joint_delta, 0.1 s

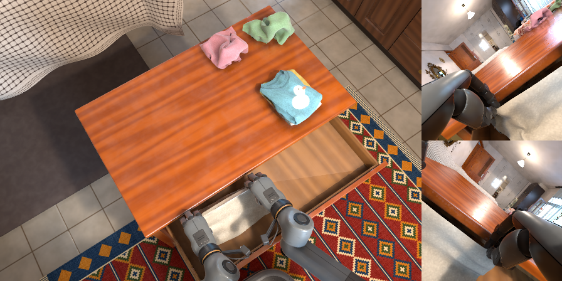R joints -21 10 -25 95 -54 -20 62, 488 -157 751, 43 0 -90, 90 3 43, 0, tips 15 46 121, 24 54 124, 6 56 124, -13 50 121. L joints 61 32 -124 97 -14 -81 141, 486 46 752, 43 1 -90, -90 -3 -43, 0, tips 15 -46 120, 24 -56 125, 6 -56 124, -13 -51 121. Torso joints 694. Base. Camera 324 74 1834, 32 -17 -93, -50 -87 -1

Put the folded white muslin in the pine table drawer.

R497484516482462526525500t505522488i499483492m500491495r500501500 L484497507482483500500500t506477488i498518492m500508497r500500500
